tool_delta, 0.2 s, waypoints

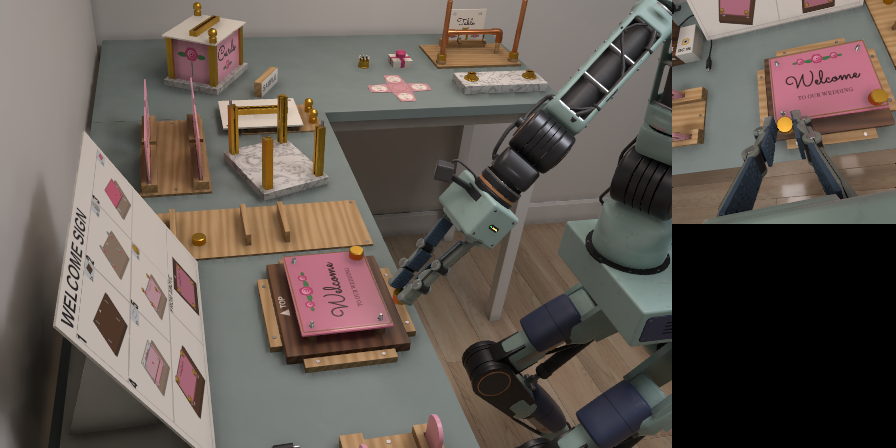R 145 660 810, -58 79 -18, -31 -1 95, 24. Base. Camera 761, 3 57 82, 100 -6 0

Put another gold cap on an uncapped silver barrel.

R509498515500500500488 B500500500
